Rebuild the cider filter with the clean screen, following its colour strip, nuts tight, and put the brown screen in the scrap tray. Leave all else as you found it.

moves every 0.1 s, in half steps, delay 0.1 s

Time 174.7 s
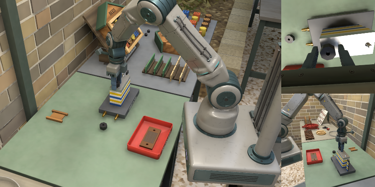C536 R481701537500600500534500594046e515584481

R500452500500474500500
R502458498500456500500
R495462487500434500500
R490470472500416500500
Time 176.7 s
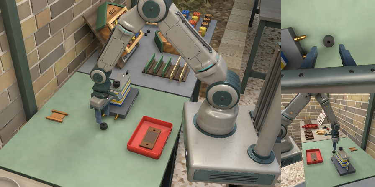C536 R468722501500600500456500410050e513588490

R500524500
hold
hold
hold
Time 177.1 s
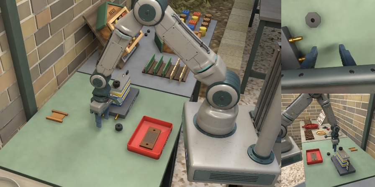C536 R468725501500600500457500410050e511590491

hold
R516496499
R534490499500504500500
R554486496500506502500
R565486496500508500500
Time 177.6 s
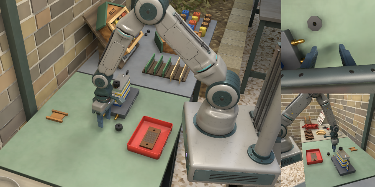C536 R471724501500600500456500410050e513589490

R562492495500506500500
R551500497500506500500
R532512497
R516518499
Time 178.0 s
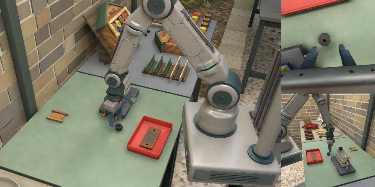C536 R483723500500600500452500412050e518584490

R506514499
R502506500
hold
hold
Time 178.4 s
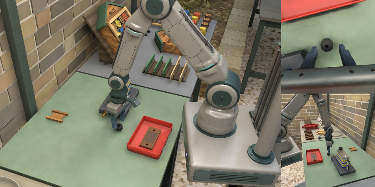C536 R485725500500600500452500413050e517585490

hold
R500500500500520500500
R500502502500542500500
R502504502500568500500
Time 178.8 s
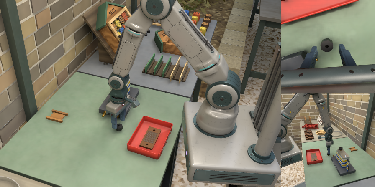C536 R485725500500600500444500417050e517585490

R503506503500582500500
R503504503500580500500
R500506502500566500500
R500514502498546500500
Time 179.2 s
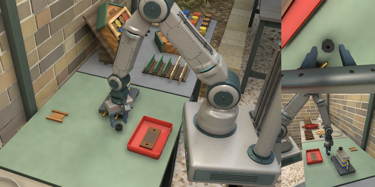C536 R485726501500600500410500456050e515585486

R500524500500528500500
R500532502
R500532498500502500500
R502522500
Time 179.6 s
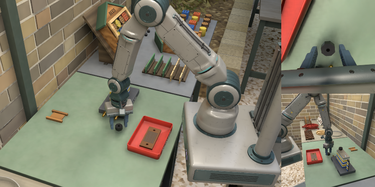C536 R485731501500600500404500472050e512589486

R500508500500500500460
R500500500500500500460
R500498500500500500460
R500500502500500500490
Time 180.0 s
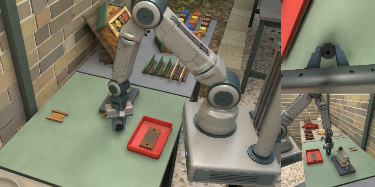C536 R485733501500600500404500472031e510591487

R502500500500500500490
R500500498500500500490
hold
hold
hold
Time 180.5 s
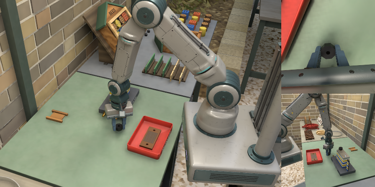C536 R485733501500600500404500472031e510591487

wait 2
R500482502500494500500
R501462504500486500500
R502452510500470500500
R501450516500452500500
R499442525500428500500
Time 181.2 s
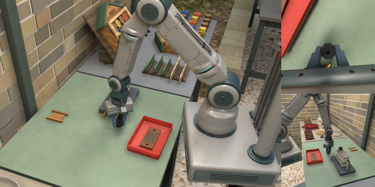C536 R486727501500600500407500463031e514586486

R501428531500410500500e565456533
R501418534500396500500
R502414536500390500500
R502414536500388500500
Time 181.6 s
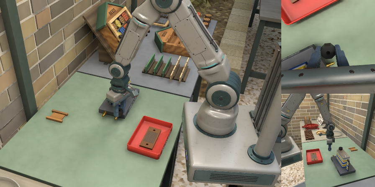C536 R486712508500600500452500413031e530576494

R502414536500388500500
R501418541500386500500
R501422543500386500500
R500430547500386500500
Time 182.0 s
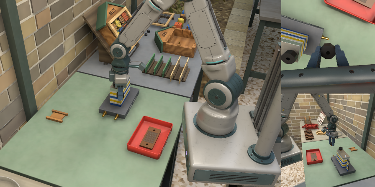C536 R486695515500600500528500404031e544570498

R501436551500386500500
R502446557500386500500
R502454565500386500500
R502468573500386500500
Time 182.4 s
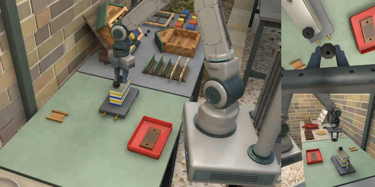C536 R487682526500600500588500452031e552569503

R503482581500386500500
R502498585500386500500
R503510587500386502500
R501524582500388502500
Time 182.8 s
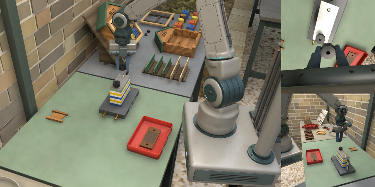C536 R487679542500600500596500528031e555573514

R504534573500392500500e513542579
R502542555500406500500e516548581
R501546543500420500500e524554583
R500544529500440502500e524554573
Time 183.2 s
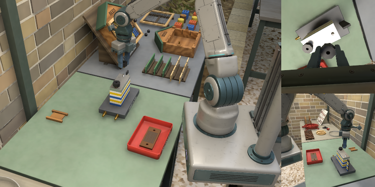C536 R488686556500600499555500583031e558582531

R500540520500458502500e521548559
R500536508500478502500e514538544
R500532502e508532535
R500520500e504520520
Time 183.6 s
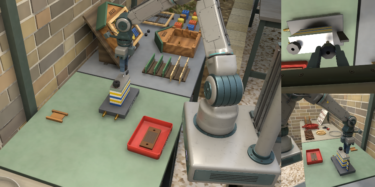C536 R488694559500600499532501595031e561589539

Re502508508
hold
hold
hold
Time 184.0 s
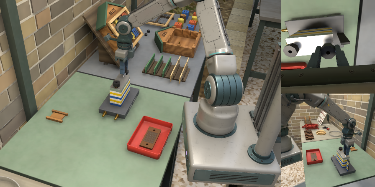C536 R488696559499600500532501595031e561592542

R500504498e501506504
R500510498e502512510
R502514498e503516516
R500516500e503516516
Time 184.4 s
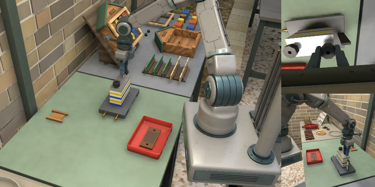C536 R488698559500600500532501595031e562593543

R500516500e501514512
R500516500e497510507
R500508500502506500500e497504503
R500506500500520500500e496500499
